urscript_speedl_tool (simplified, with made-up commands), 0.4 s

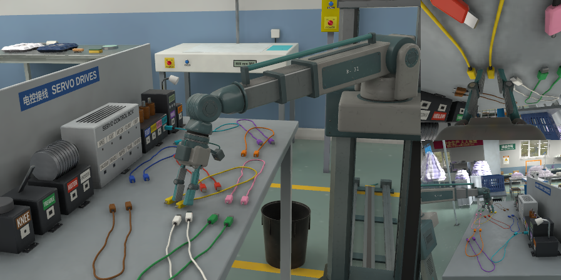R -86 513 1185, -25 93 -27, 73 0 -68, 26. Base. Camera 537, -1 30 96, 100 4 0

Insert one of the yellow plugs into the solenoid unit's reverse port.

speedl(in_tool([0.000, 0.000, 0.001, 0.00, 0.00, 0.00]), a=5)
rq_move(255)
set_base([0.000, 0.000, 0.000])
